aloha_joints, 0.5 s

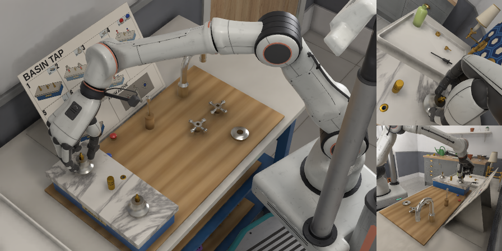R joints -48 29 81 21 61 -86, 416 581 129, -1 -1 -100, -17 99 0, 17, tips 20 39 176, 24 91 178, 9 63 98, -14 59 88, -31 57 80. Torso joints 412. Camera -523 920 1352, 54 -39 -75, -58 -82 1
[-0.845, 0.504, 1.412, 0.361, 1.057, -1.502, 0.13, 0.020, 0.039, 0.176, 0.024, 0.091, 0.178, 0.009, 0.063, 0.098, -0.014, 0.059, 0.088, -0.031, 0.057, 0.080, 0.412]

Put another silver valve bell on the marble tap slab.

[-0.846, 0.504, 1.412, 0.361, 1.057, -1.501, 0.00, 0.008, 0.056, 0.176, 0.037, 0.074, 0.176, 0.009, 0.063, 0.098, -0.014, 0.059, 0.089, -0.030, 0.057, 0.079, 0.412]
